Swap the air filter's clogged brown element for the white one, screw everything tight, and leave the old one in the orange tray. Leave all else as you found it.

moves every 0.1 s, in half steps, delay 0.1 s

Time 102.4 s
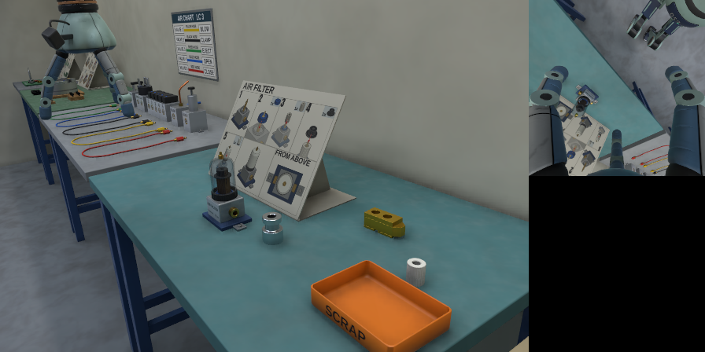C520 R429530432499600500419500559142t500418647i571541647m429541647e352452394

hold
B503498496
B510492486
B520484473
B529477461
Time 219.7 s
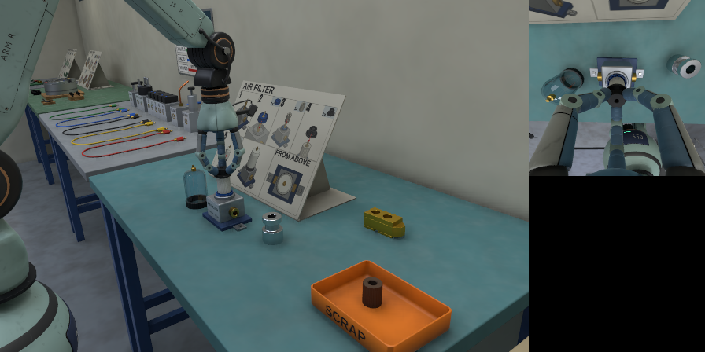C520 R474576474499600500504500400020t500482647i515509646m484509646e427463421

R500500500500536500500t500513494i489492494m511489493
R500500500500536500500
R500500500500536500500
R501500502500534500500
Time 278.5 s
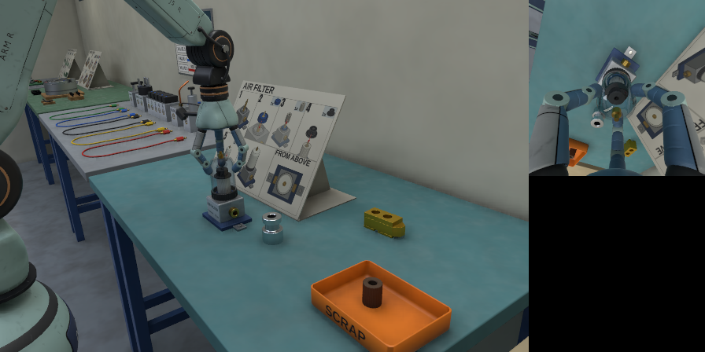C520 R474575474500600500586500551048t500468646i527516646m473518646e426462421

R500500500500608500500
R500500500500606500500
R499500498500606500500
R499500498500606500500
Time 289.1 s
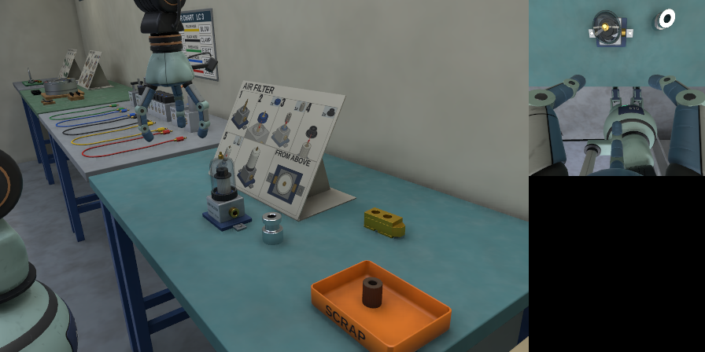C520 R457548456499600500505500400100t500442647i550529647m450529647e403452396

hold
hold
hold
hold
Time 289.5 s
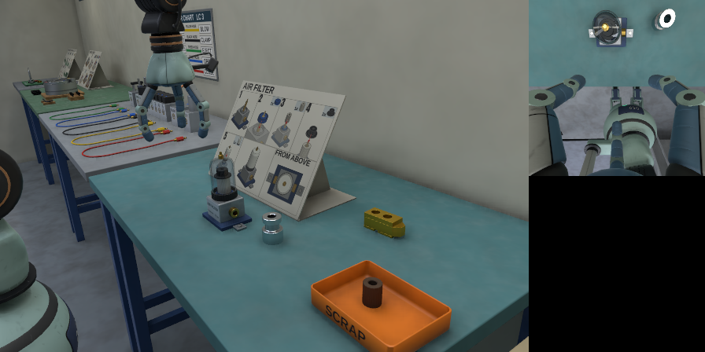C520 R457548457499600500505500400100t500442647i550529647m450529647e403452396

hold
hold
hold
hold
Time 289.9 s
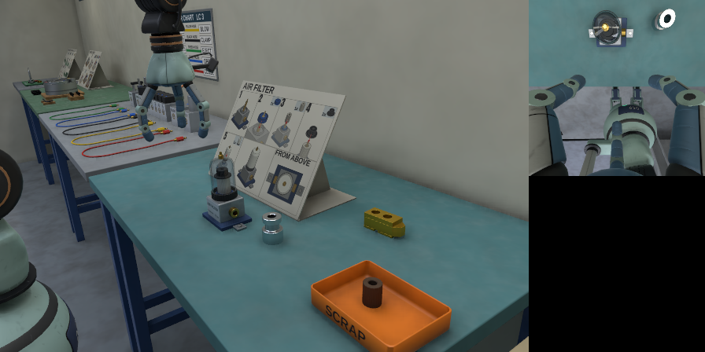C520 R457548457499600500505500400100t500442647i550529647m450529647e403452396

done
